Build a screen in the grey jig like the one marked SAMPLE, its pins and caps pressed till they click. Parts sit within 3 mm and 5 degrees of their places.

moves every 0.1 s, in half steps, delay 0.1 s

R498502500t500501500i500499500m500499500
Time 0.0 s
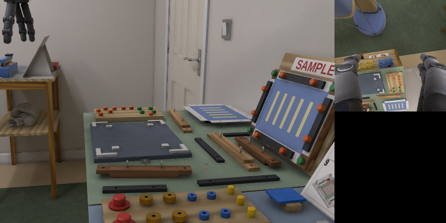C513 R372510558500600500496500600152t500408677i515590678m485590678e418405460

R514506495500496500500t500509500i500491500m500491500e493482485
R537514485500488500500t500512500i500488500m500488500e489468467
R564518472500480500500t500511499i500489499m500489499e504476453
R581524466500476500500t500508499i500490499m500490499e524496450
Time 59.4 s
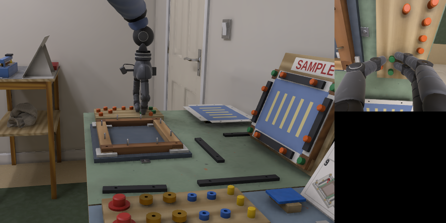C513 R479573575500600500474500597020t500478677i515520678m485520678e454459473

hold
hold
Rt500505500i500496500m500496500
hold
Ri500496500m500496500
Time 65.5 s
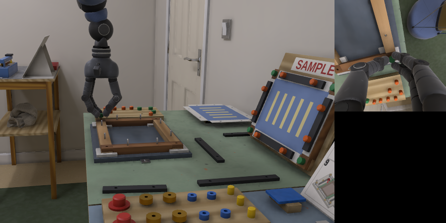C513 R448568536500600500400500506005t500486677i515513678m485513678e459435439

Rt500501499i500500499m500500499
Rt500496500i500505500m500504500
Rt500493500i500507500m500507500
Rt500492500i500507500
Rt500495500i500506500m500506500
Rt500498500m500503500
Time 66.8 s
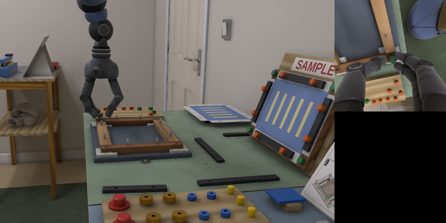C513 R448568536500600500400500506021t500478677i515521678m485521678e459435439

R482476502
R468490503
R464500503e495492509
R468504505
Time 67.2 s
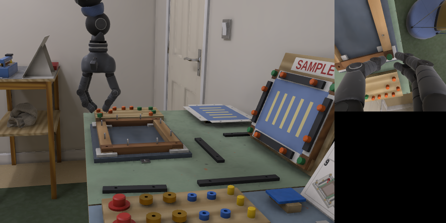C513 R445564536500600500400500506020t500478677i515521678m485521678e458432438

R480512502
R492520501
R500522500
R500524502
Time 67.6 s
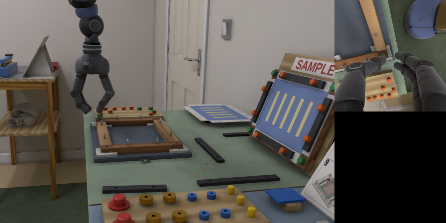C513 R441565536500600500400500506020t500478676i515521678m485521678e458433440

R500524500
R500528500
R502526500
R500522500t500498502
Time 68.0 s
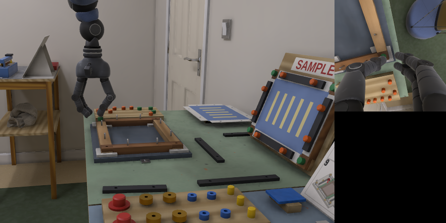C513 R442568536501600500400501506019t500479675i515521678m485521678e459435441

R496522500
R496522500t500495503
Rt500495504
Rt500494504
R494518501t500493504
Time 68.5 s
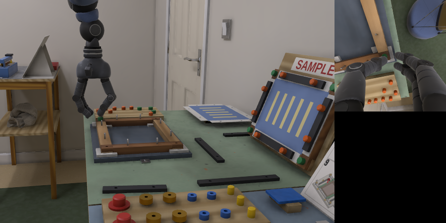C513 R442568536502600500400502506017t500481675i515521678m485521678e459435441

R494498501t500492504
R496472500t500492504
R500454500e490468483
R498448500t500502499
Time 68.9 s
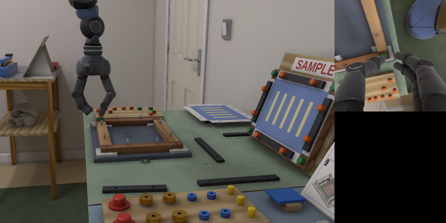C513 R442564536501600500400501506024t500474679i515521678m485521678e458433440

R496468502t500504498
Rt500504498
hold
hold
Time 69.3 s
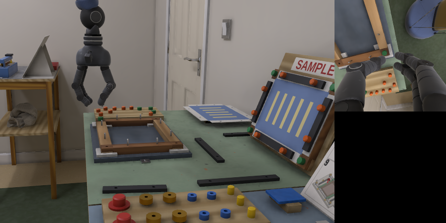C513 R442559536500600500400500506021t500477677i515521678m485521678e456428438

B500501500
B496506500
B489515500
B481526500
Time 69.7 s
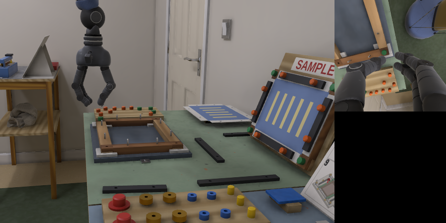C513 R441559538500600500400500506021t500478677i515521678m485521678e456428439

B474536500
R496502504 B469544500
B465549499
B464550499
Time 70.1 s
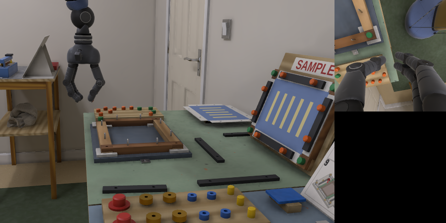C513 R428558554500600500400500506021t500478677i515521678m485521678e445428454

B464551500
B466548500
B470542500
B476533500
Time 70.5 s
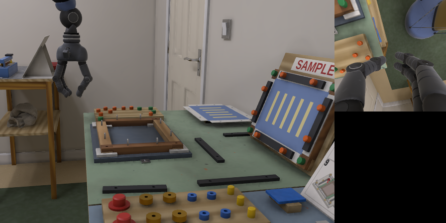C513 R413559574500600500400500506021t500478677i515521678m485521678e429429473

B483523500
B491512500
hold
hold
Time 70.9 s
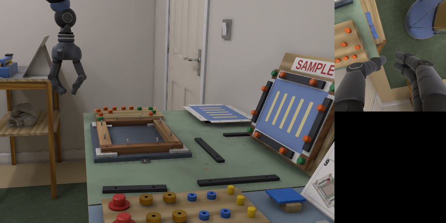C513 R406559582500600500400500506021t500478677i515521678m485521678e421429483

R498500498
hold
hold
hold
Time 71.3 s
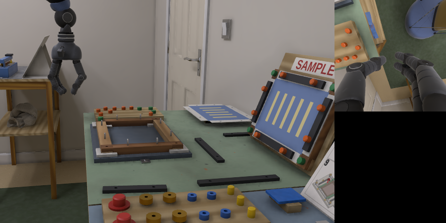C513 R406559581500600500400500506021t500478677i515521678m485521678e421428483

R526502502500504500500
R558504501500508500500
R586506500500512500500
R601508503500516500500e507512493
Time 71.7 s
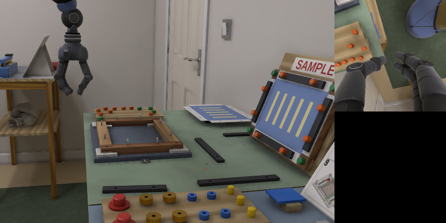C513 R415559581500600500400500510021t500478677i515521678m485521678e421430482

R607508504500516498500
R609506504500516498500
R609506502500516498500
R609506502500516498500e505518512
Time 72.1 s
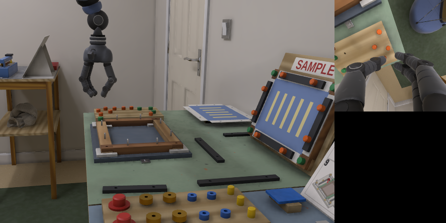C513 R438560582499600500402499522021t500478677i515521678m485521678e423433482

R609508502500516498500e504518518
R609506502502516498500e504522522
R609506502500516496500
R609506502500516496500
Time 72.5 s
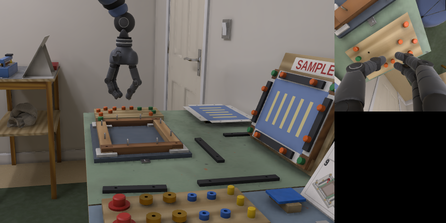C513 R462561582499600500406499533021t500478677i515521678m485521678e424438485

R607508504500516498500
R603510503500514498500
R585514502500512496500
R558516503500508496500
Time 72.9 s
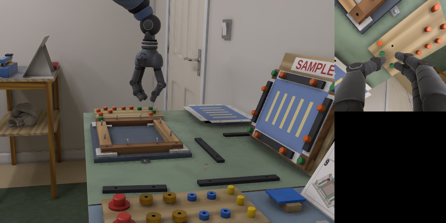C513 R485563582498600500410499543021t500478677i515521678m485521678e425445494

R528512501
hold
R498500500
hold
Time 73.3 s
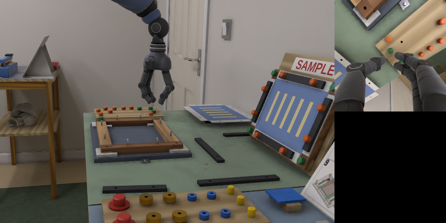C513 R491565583499600500411500545021t500478677i515521678m485521678e425450499

hold
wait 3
R496500502
hold
hold
